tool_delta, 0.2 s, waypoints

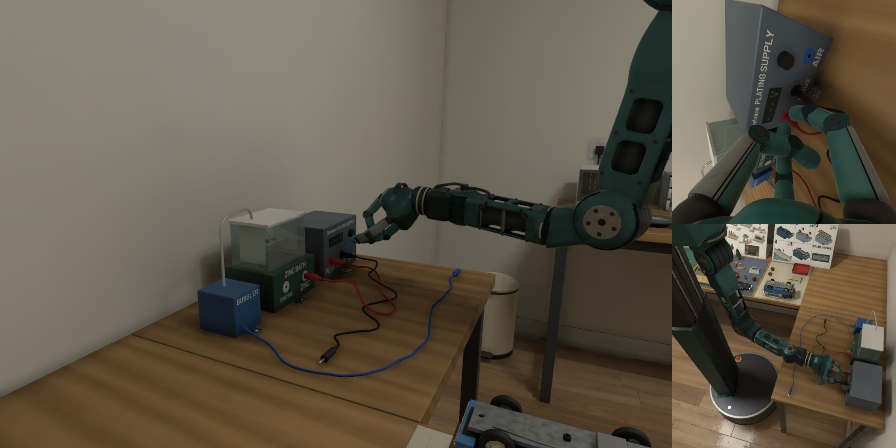R 50 257 990, -75 60 29, 42 77 -48, 25, tips 0 30 107, 14 8 153, -14 8 153. Base. Camera 354, 0 23 97, 100 1 0

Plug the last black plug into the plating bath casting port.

R477478473512479537499t500500500i499499499m500500500 B500500500
